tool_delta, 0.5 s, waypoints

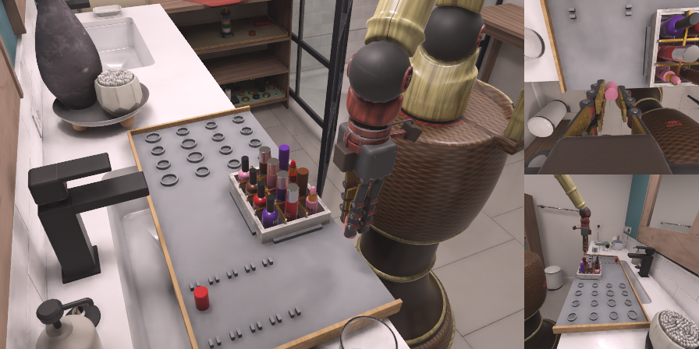R 159 532 536, 0 100 -1, -38 1 92, 22. Base. Camera 648, 0 63 78, 100 0 0

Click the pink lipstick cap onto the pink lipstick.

R511598462499499500490 B500500500
